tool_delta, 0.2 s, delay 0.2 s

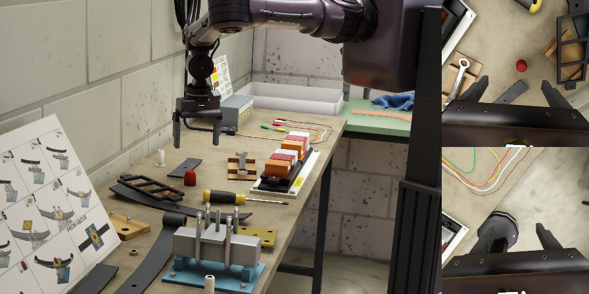R 476 441 2433, 0 100 0, 85 0 53, 79. L -42 492 1919, 0 100 1, -91 0 -42, 103. Base. Camera 609, 1 25 97, 100 -5 0

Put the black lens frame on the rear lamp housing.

R500500500500500500500 L534590504500501482500 B500500500
